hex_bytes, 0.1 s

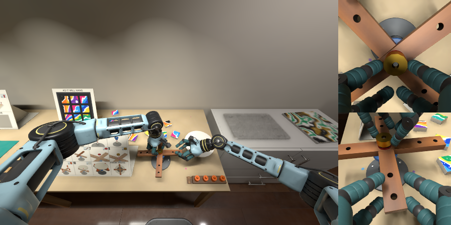R 57 586 312, -81 57 12, 14 0 99, 22, tips 19 -19 131, 19 19 131, -19 20 131, -19 -20 131. L -65 575 322, 0 100 -1, -64 -1 -77, 29, tips 19 23 131, 19 -22 131, -19 -8 126, -19 10 127. Base. Head 0 43. Camera 698, 0 68 73, 100 0 0

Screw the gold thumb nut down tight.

800800800800800800CBE80080080080080080080080080080080080080B8208098017FF68AA258008127FF8008117FF8007CA80E80082980E800800800800800
